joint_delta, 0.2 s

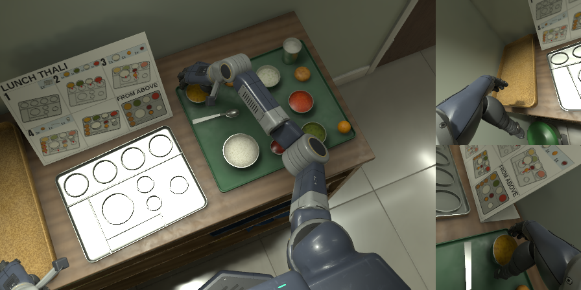R joints 41 63 -55 44 68 -61 -38, 665 -352 50, 0 0 -100, 90 44 0, 88, tips 15 -5 124, 21 98 125, 4 98 125, -12 99 122, -28 99 105. L joints 65 60 -60 115 42 -100 38, 469 309 200, 0 0 -100, -97 -24 0, 96, tips 15 12 123, 21 -106 124, 4 -106 125, -13 -107 122, -28 -104 102. Torso joints 601. Base. Camera 121 19 1369, 26 -22 -94, -64 -77 0

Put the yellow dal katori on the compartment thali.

R495492502487500512488499t500501500i500500499m500500500r500500500l500500500 B500500500
